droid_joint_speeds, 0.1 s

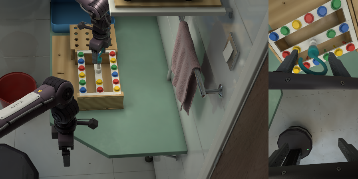R joints 141 61 -134 117 -82 20 139, 419 -309 1063, 0 0 -100, 0 -100 0, 110. L joints 102 36 -117 80 -72 13 -76, 558 244 939, 0 0 -100, 49 87 0, 68. Torso joints 759. Base. Camera 446 -1114 2317, 14 64 -76, 99 -10 9

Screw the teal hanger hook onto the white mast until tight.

[-0.01, 0.01, -0.01, 0.00, 0.01, -0.01, 0.00, 0.00, 0.05, 0.05, -0.07, 0.09, 0.11, -0.02, 2.23, 0.38, 0.005, 0.000, 0.000, 0.00]
